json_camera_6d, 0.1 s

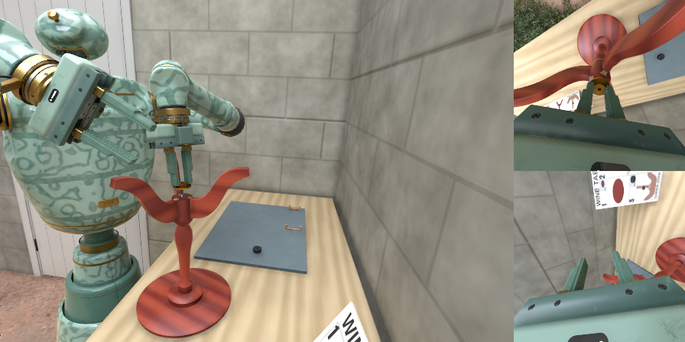R -170 -43 373, 83 54 14, -56 82 15, 46. L -167 19 585, 8 99 14, 72 -15 68, 21. Base. Camera 505, 4 -96 -27
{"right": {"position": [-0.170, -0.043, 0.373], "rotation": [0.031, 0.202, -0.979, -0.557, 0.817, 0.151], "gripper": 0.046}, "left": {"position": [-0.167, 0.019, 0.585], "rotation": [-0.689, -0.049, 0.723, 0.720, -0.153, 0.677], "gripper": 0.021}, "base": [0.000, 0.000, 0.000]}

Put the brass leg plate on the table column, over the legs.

{"right": {"position": [-0.170, -0.043, 0.373], "rotation": [0.031, 0.202, -0.979, -0.557, 0.817, 0.151], "gripper": 0.046}, "left": {"position": [-0.166, 0.022, 0.587], "rotation": [-0.690, -0.049, 0.723, 0.720, -0.153, 0.677], "gripper": 0.000}, "base": [0.000, 0.000, 0.000]}
